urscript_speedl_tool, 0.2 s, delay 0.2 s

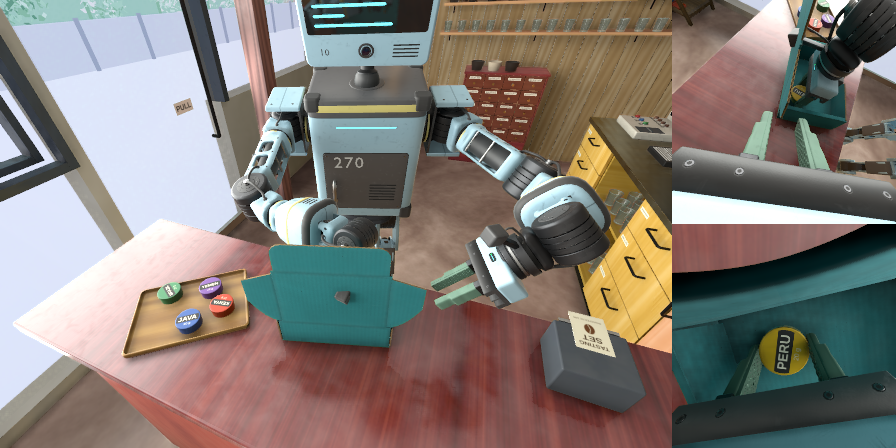R 21 591 411, -2 98 -20, -100 0 10, 54. L 171 427 346, -74 67 6, 8 0 100, 30. Base. Camera 612, -2 61 79, 100 4 0

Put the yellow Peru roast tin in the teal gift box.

speedl(in_tool([0.000, 0.000, 0.000, 0.00, 0.00, 0.00]), a=5) # right
rq_move(88) # right
speedl(in_tool([0.000, 0.000, 0.000, 0.00, 0.00, 0.00]), a=5) # left
rq_move(186) # left
set_base([0.000, 0.000, 0.00])
